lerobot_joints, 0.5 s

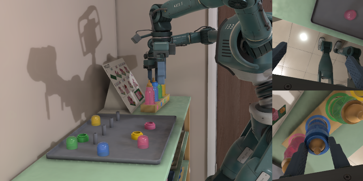R joints 88 74 -94 79 -90 83 -133, 453 -518 157, 1 -1 -100, -68 -73 0, 39. L joints -31 123 39 121 116 -79 48, 365 275 294, 0 0 -100, 0 -100 0, 110. Torso joints 389. Base. Camera 309 1415 468, 12 -97 -19, -99 -12 -3
{"right_j1.pos": 87.6, "right_j2.pos": 74.1, "right_j3.pos": -94.4, "right_j4.pos": 78.7, "right_j5.pos": -89.8, "right_j6.pos": 82.9, "right_j7.pos": -132.6, "right_grip.pos": 36, "left_j1.pos": -30.7, "left_j2.pos": 123.2, "left_j3.pos": 39.2, "left_j4.pos": 121.3, "left_j5.pos": 116.1, "left_j6.pos": -78.8, "left_j7.pos": 48.1, "left_grip.pos": 100, "t1.pos": 388.9, "forward.pos": 0.0, "left.pos": 0.0, "turn_left.pos": 0.0}

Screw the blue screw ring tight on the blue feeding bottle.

{"right_j1.pos": 84.5, "right_j2.pos": 73.3, "right_j3.pos": -93.5, "right_j4.pos": 77.2, "right_j5.pos": -89.5, "right_j6.pos": 81.0, "right_j7.pos": -70.0, "right_grip.pos": 26, "left_j1.pos": -31.1, "left_j2.pos": 123.9, "left_j3.pos": 39.5, "left_j4.pos": 120.8, "left_j5.pos": 116.5, "left_j6.pos": -78.7, "left_j7.pos": 48.2, "left_grip.pos": 100, "t1.pos": 388.2, "forward.pos": 0.0, "left.pos": 0.2, "turn_left.pos": 0.0}
